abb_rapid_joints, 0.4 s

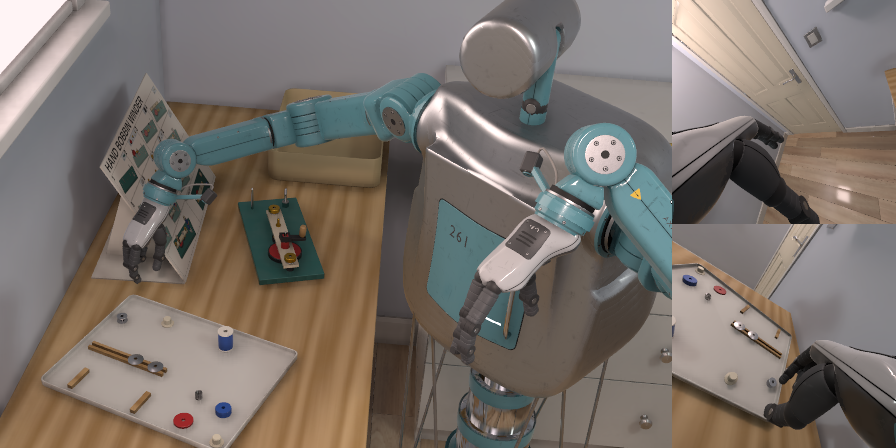R joints -8 62 13 83 82 -53 -33, 414 -553 93, 0 0 -100, 97 23 0, 21, tips 15 22 124, 15 71 126, 6 43 74. L joints 107 55 -51 116 84 -111 54, 426 267 504, 0 0 -100, -100 0 0, 96, tips 15 12 123, 21 -106 124, 4 -106 125. Torso joints 343. Base. Camera 1133 766 1188, -56 -62 -55, -76 65 5
T_ROB_R: MoveAbsJ [-7.5,61.7,13.4,83.4,82.0,-53.0,-32.7], vmax, fine, tool0;
T_ROB_R: g_MoveTo 20.7;
T_ROB_R: Set_thumb [15.0,21.6,124.3];
T_ROB_R: Set_index [15.4,71.2,125.5];
T_ROB_R: Set_middle [6.1,43.4,73.9];
T_ROB_L: MoveAbsJ [106.7,55.5,-51.5,115.6,83.6,-110.9,54.0], vmax, fine, tool0;
T_ROB_L: g_MoveTo 96.0;
T_ROB_L: Set_thumb [15.2,12.0,123.1];
T_ROB_L: Set_index [21.2,-105.7,124.2];
T_ROB_L: Set_middle [4.1,-106.2,125.3];
Set_torso [342.7];
Set_base [0.0,0.0,0.0];

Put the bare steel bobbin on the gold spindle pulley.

T_ROB_R: MoveAbsJ [9.3,55.5,-1.3,74.8,63.4,-47.0,-12.6], vmax, fine, tool0;
T_ROB_R: g_MoveTo 16.3;
T_ROB_R: Set_thumb [15.5,24.1,124.8];
T_ROB_R: Set_index [15.0,70.3,125.5];
T_ROB_R: Set_middle [6.1,43.3,73.8];
T_ROB_L: MoveAbsJ [106.6,55.5,-51.4,115.6,83.6,-110.9,54.1], vmax, fine, tool0;
